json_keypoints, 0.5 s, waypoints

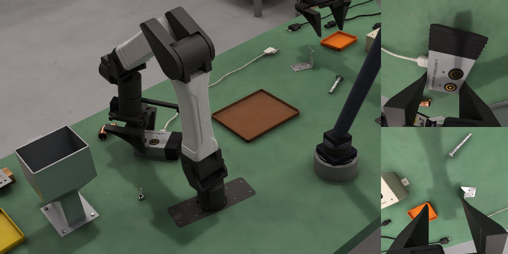R 399 -296 114, -8 3 -100, 1 100 2, 75. L 318 350 30, 13 12 -99, -76 65 -2, 71. Camera -705 630 828, 75 -30 -59, -44 -89 -11
{"right": {"points": [408.3, -298.8, 233.4, 397.9, -343.2, 112.7, 399.2, -248.3, 115.0]}, "left": {"points": [302.6, 336.5, 148.3, 283.3, 380.1, 29.2, 352.0, 320.7, 31.0]}}

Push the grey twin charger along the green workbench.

{"right": {"points": [408.4, -298.7, 233.4, 397.9, -343.2, 112.7, 399.2, -248.2, 115.0]}, "left": {"points": [305.4, 311.5, 148.5, 311.0, 355.9, 29.6, 339.4, 277.4, 30.9]}}
